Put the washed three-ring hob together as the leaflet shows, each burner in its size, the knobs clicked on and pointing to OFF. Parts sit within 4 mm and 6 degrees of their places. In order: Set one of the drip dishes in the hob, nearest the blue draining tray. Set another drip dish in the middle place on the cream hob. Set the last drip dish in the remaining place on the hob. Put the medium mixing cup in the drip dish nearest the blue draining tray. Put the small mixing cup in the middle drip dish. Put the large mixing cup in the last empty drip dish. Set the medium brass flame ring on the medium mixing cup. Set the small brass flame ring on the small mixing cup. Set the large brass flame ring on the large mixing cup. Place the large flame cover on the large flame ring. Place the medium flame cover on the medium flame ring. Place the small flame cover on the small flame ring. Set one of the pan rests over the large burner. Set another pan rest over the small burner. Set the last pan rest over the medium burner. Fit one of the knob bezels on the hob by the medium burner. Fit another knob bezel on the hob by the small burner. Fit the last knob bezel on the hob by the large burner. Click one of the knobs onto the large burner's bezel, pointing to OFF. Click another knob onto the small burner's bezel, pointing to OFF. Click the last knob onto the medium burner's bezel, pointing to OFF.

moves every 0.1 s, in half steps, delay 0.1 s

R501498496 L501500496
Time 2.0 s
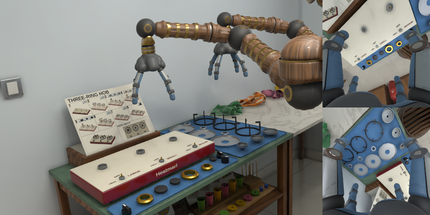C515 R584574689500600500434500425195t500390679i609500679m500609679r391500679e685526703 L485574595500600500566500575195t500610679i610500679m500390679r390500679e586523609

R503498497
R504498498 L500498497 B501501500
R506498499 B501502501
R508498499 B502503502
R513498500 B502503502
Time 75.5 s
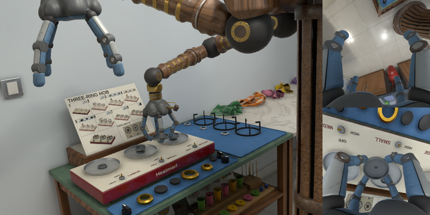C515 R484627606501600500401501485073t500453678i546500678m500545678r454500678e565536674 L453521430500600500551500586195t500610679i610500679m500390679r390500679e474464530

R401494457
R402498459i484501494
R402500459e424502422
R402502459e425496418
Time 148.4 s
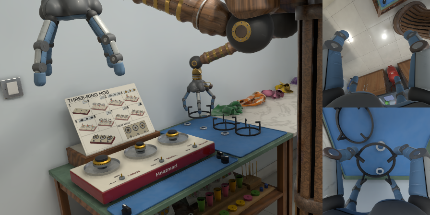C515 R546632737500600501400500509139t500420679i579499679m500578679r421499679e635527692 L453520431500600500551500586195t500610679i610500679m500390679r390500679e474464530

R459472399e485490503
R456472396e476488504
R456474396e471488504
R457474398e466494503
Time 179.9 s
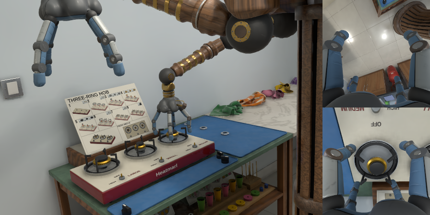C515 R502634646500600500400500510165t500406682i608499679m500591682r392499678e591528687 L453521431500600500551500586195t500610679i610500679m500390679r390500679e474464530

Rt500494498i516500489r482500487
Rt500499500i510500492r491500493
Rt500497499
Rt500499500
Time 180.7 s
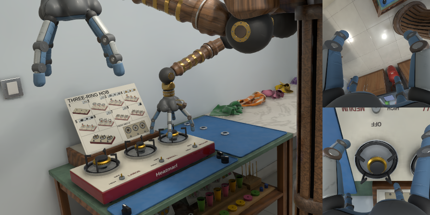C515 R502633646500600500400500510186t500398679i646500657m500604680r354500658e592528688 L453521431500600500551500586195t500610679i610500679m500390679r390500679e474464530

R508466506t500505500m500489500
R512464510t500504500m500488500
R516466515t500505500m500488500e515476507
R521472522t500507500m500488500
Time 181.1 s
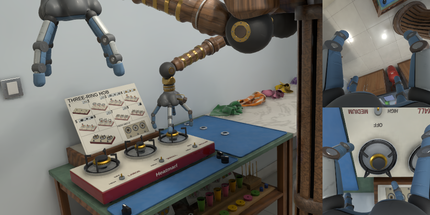C515 R503626648500600500400500510163t500407679i646500657m500590679r354500658e594524689 L453521431500600500551500586195t500610679i610500679m500390679r390500679e474464530

R524480527t500508500m500488500
R527486533t500508500m500488500
R531492535t500508500m500488500
R532496537t500508500m500488500e535488508
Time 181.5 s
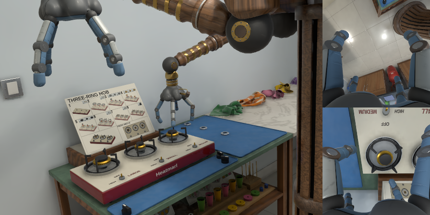C515 R508622654500600500400500510140t500416679i646500657m500576679r354500658e601520691 L453521431500600500551500586195t500610679i610500679m500390679r390500679e474464530

R534498538t500508500m500488500
R534500541t500508500m500488500
R532502539t500508500m500488500
R532504539t500511500m500488500
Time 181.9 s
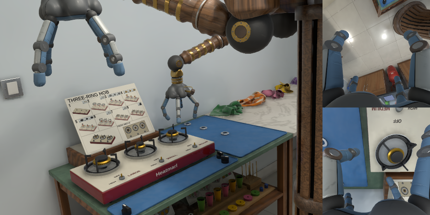C515 R515621662500600500400500509116t500426679i646500657m500562679r354500658e610518693 L453520431500600500551500586195t500610679i610500679m500390679r390500679e474464530

R531504541t500512500m500488500
R531506541t500512500m500488496e527498502
R530508540t500512500m500488491e524492502
R530510540t500512500m500489489e523500501
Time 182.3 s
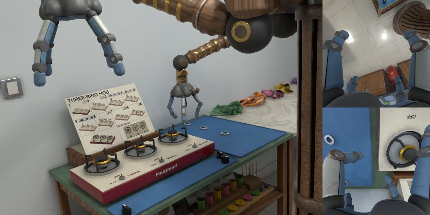C515 R522623672500600499400500510088t500439679i646500657m500548678r354500658e619518693 L453520431500600500551500586195t500610679i610500679m500390679r390500679e474464530

R528512541t500512498m500495493
R527512540t500512493m500497495
R527516540t500511490
R525518539t500507493
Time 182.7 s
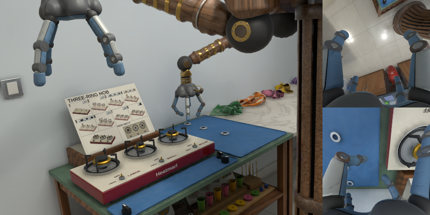C515 R528626681500600499400500510063t500455677i646500657m500537668r354500658e625519693 L453520431500600500551500586195t500610679i610500679m500390679r390500679e474464530

R525518539t500505494e511506499
R524518540t500502500i499500501m500497499r501500501
R524520540t500499500i499500500m501500500r500500499
R524520537t500501500m500499500r500500499
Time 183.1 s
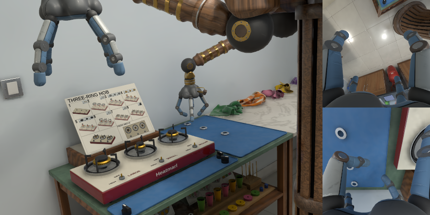C515 R533630690500600499400500509053t500463668i646500657m500536666r354500658e630520693 L453520431500600500551500586195t500610679i610500679m500390679r390500679e474464530

R522520539t500501498i501500499m500501500r499500499
R522520539t500502497i505500496e507512498
R522520539i505500496e507510498
R522518539503500500500t500500499e504512498
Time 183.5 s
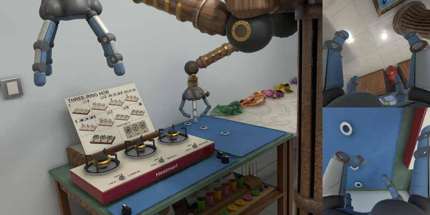C515 R538635699500600499400500510052t500464667i643500660m500536666r354500657e634523692 L453520431500600500551500586195t500610679i610500679m500390679r390500679e474464530

R521520541e504512498
R520520539e501512498
R520520539e498514499
R520518539e503516497
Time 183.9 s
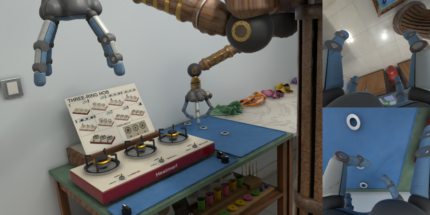C515 R542640709500600500400500510052t500464666i645500659m500536666r354500657e636525692 L453520431500600500551500586195t500610679i610500679m500390679r390500679e474464530

R520518539e500518497
R520520542e497516497
R520520539e494516498
R518520535e494514498
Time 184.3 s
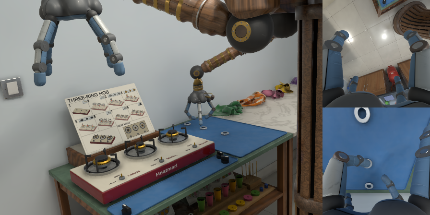C515 R547645719500600500400500509052t500464666i645500659m500536666r354500657e637529691 L453520431500600500551500586195t500610679i610500679m500390679r390500679e474464530

R516520531
R513518526
R509514518
R507512511
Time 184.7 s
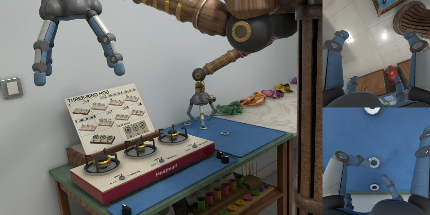C515 R550650726500600500400500509052t500464666i645500659m500536666r354500657e636532691 L453520431500600500551500586195t500610679i610500679m500390679r390500679e474464530

R503508505
hold
R501498498
hold
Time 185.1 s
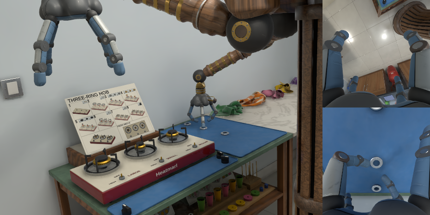C515 R551652728500600500400500510052t500464666i645500659m500536666r354500657e636534691 L453520431500600500551500586195t500610679i610500679m500390679r390500679e474464530

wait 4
R499496494
hold
hold
R500498497
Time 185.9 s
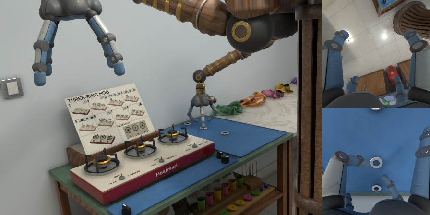C515 R551652728500600500400500510052t500464666i645500659m500536666r354500657e636533691 L453520431500600500551500586195t500610679i610500679m500390679r390500679e474464530

hold
R500502497
R503518497
R503538497
R500546497
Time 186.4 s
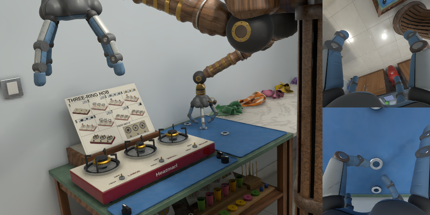C515 R551655728500600500400500509052t500464666i645500659m500536666r354500657e636535690 L453520431500600500551500586195t500610679i610500679m500390679r390500679e474464530

R498540496t500502498m500497497e482526493
R501522498t500505497m500495497e488516495
R503506497e494506498
R503500497m500496499e493502499
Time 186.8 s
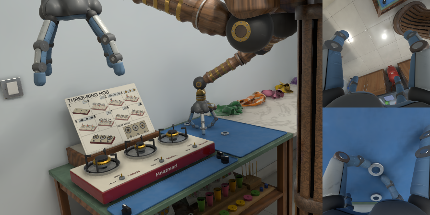C515 R550663728500600500400500510046t500467664i645500659m500533663r354500657e633540689 L453520431500600500551500586195t500610679i610500679m500390679r390500679e474464530

Rm500495500e493502499
R501500498499500502500
Rt500501500
Rt500498500i501500499m500499499
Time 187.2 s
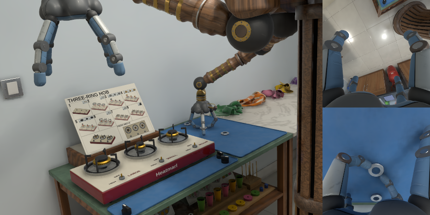C515 R550663728500600500400500510040t500468663i645500659m500528663r354500657e633541689 L453520431500600500551500586195t500610679i610500679m500390679r390500679e474464530

Rt500500499i499500501m500497498r504500504
Ri497500503r507500506
Rt500503498i496500504m500496499r507500506
R499494494i496500504r505500504
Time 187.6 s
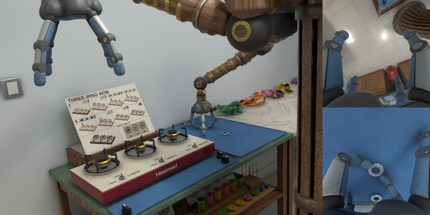C515 R551663728500600500400500510040t500468663i643500661m500528662r358500661e633541689 L453520431500600500551500586195t500610679i610500679m500390679r390500679e474464530

R499476486r505500504
R496458473i498500502r505500504
R489446447i498500502e512466507
R483446419i497500502e505460509
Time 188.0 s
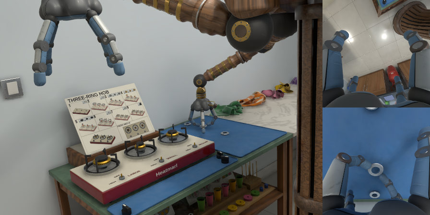C515 R550658724500600500400500510038t500468662i639500664m500527663r364500666e636538689 L453520431500600500551500586195t500610679i610500679m500390679r390500679e474464530

R482452405t500502500i499500501
R480458401
R479462400e492484504
R479462400e485478506
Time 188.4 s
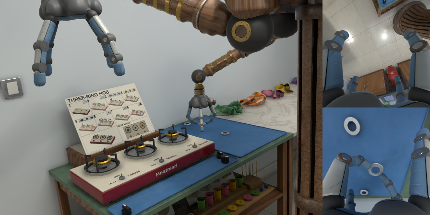C515 R545648703499600501400499510038t500469663i636500666m500527663r365500667e639530691 L453520431500600500551500586195t500610679i610500679m500390679r390500679e474464530

R480462398
R480460398
R480460398
R481462400e468490505
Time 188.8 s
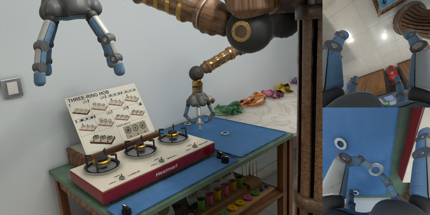C515 R541639682499600500400499510038t500469663i638500665m500527663r365500667e637526692 L453520431500600500551500586195t500610679i610500679m500390679r390500679e474464530

R479462400e459488505
R479460400
R479462400
R481466400
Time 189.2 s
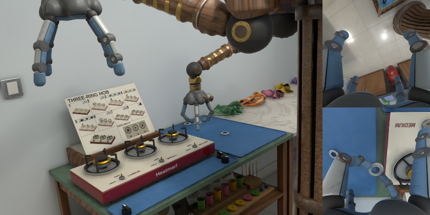C515 R536631660499600500400499510038t500469663i638500665m500527663r365500667e630524693 L453520431500600500551500586195t500610679i610500679m500390679r390500679e474465530

R480476398e436506499
R478488397
R478506397
R480524398
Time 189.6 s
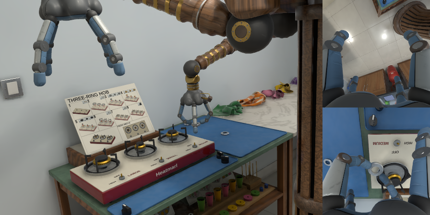C515 R531627638499600500400499510038t500469663i638500665m500527663r365500667e617526692 L453520431500600500551500586195t500610679i610500679m500390679r390500679e474465530

R483538404e421548479
R486544413
R488544439
R495542465
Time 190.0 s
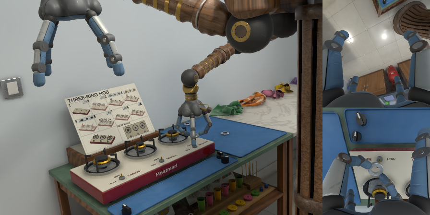C515 R527636618500600500400500510038t500469663i638500665m500527663r365500667e601536688 L453521431500600500551500586195t500610679i610500679m500390679r390500679e474464531

R500524487
R503506497
hold
hold
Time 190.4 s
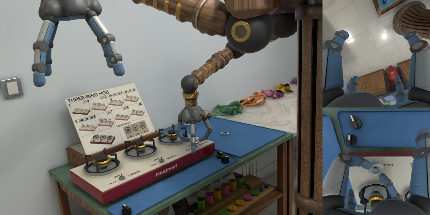C515 R527640615500600500400500510038t500469663i638500665m500527663r365500667e598541686 L453520431500600500551500586195t500610679i610500679m500390679r390500679e474464530

hold
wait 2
R502500501
hold
R503500500
